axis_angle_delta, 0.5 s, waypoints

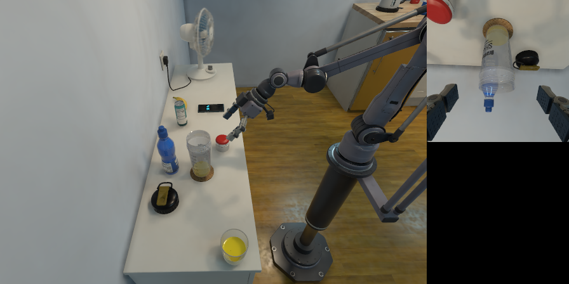R 466 -35 1033, 64 4 -76, -5 100 1, 106. Camera 497 583 1558, 2 -72 -69, -100 1 -4

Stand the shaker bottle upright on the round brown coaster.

done
